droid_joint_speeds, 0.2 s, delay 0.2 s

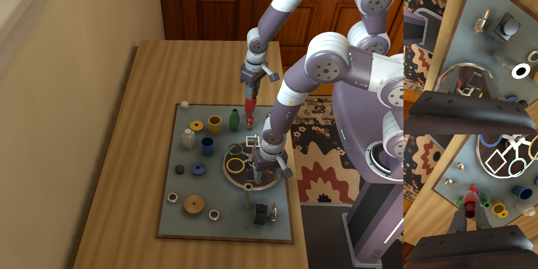R joints -1 13 39 100 -1 27 39, 402 -186 980, 1 -1 -100, 61 79 0, 22. L joints -15 24 43 102 -1 10 -59, 361 111 894, 1 0 -100, 96 27 1, 51. Torso joints 779. Base. Camera 506 794 1873, 5 -66 -75, -100 -5 -3

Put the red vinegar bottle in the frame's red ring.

[-0.84, -0.09, 0.03, 0.14, -0.02, -0.07, 0.46, 0.90, 0.40, -0.18, 0.02, 0.15, -0.03, 0.02, 0.91, 0.46, 0.000, 0.000, 0.000, 0.00]
